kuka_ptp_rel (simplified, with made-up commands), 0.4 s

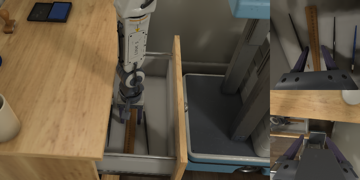R joints -32 17 105 0 57 33, 615 28 1086, 0 0 -100, 0 -100 0, 80. L joints 27 81 96 3 2 -120, 617 354 635, 0 0 -100, 100 0 0, 45. Torso joints 754. Camera 576 834 1397, 4 -63 -78, -100 -7 1

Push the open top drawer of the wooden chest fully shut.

L: PTP_REL {A1 3.45, A2 -14.87, A3 18.19, A4 -5.40, A5 -6.32, A6 1.95}
L: GRIP(20.0)
